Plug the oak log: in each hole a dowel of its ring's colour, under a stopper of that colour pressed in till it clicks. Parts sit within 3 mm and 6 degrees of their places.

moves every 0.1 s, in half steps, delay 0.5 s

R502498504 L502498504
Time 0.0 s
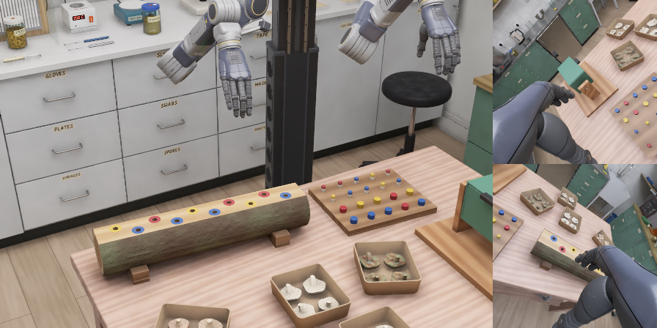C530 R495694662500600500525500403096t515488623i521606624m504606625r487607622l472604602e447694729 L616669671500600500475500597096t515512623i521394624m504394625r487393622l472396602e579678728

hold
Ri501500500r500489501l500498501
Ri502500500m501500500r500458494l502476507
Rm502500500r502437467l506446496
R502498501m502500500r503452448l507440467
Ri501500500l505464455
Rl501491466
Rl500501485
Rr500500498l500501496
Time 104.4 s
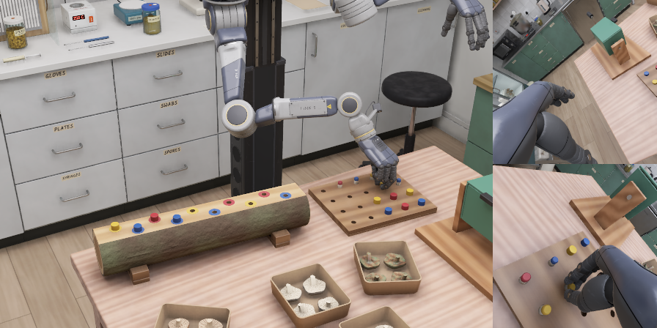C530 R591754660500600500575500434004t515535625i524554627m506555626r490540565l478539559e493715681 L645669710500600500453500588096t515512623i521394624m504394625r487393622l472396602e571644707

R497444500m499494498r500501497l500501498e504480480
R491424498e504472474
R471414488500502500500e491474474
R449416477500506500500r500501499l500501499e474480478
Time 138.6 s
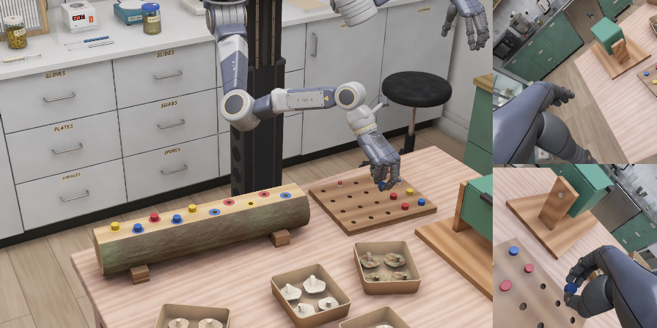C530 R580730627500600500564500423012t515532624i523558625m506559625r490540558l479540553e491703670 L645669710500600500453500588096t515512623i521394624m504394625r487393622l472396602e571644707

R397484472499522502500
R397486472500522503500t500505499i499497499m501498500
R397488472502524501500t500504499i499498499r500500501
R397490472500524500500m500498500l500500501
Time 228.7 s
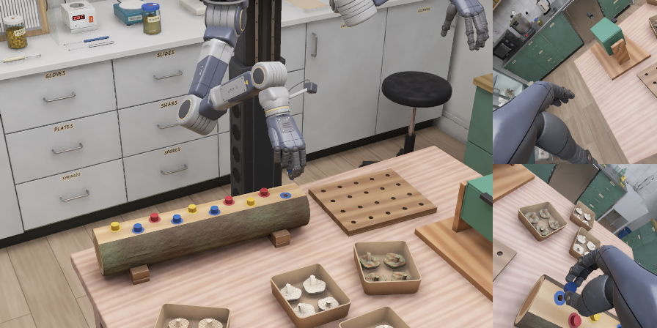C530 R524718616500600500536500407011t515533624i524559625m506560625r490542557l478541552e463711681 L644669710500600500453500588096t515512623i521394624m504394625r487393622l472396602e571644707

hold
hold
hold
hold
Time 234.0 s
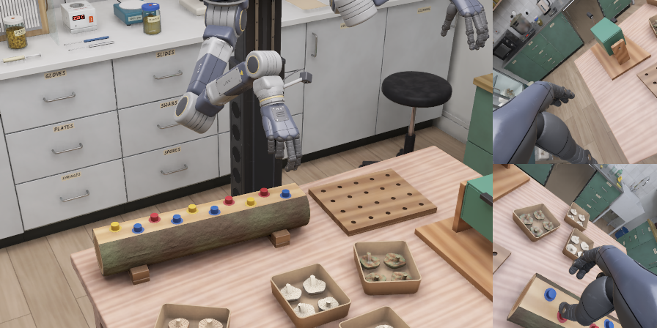C530 R521707620500600499535499406046t515516624i524576625m506577625r490540566l479539559e463707677 L644669711500600500453500588096t515512623i521394624m504394625r487393622l472396602e571644708

hold
hold
hold
hold
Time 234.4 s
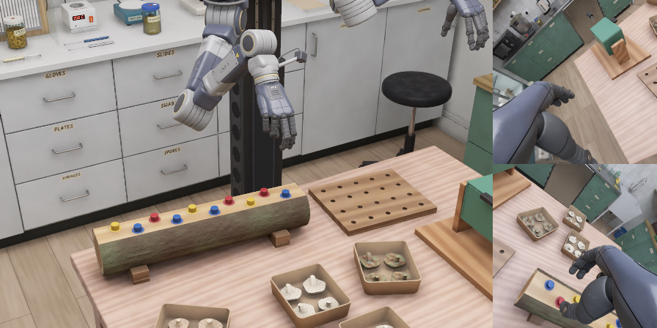C530 R519700625500600500535500406045t515516625i524576625m506577625r490540566l479539559e462705675 L644669710500600500453500588096t515512623i521394624m504394625r487393622l472396602e571644707

hold
hold
hold
hold
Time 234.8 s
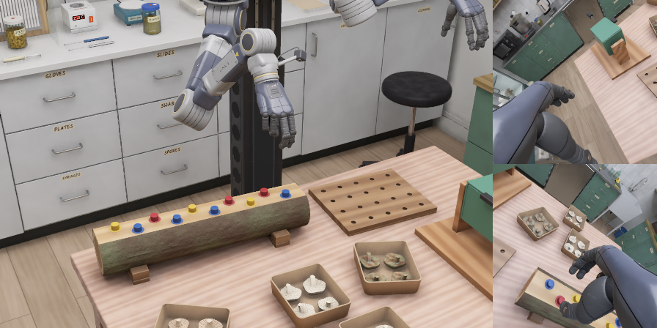C530 R519700625500600500535500406045t515516625i524576625m506577625r490540566l479539559e462705675 L644669710500600500453500588096t515512623i521394624m504394625r487393622l472396602e571644708

hold
hold
hold
hold
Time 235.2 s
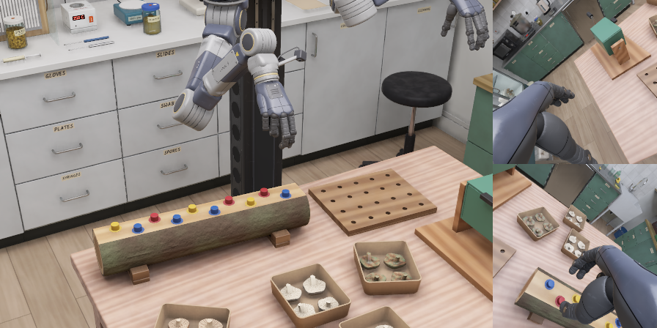C530 R519700625500600500535500407045t515516625i524576625m506577625r490540566l479539559e462705675 L644669710500600500453500588096t515512623i521394624m504394625r487393622l472396602e571644707

done
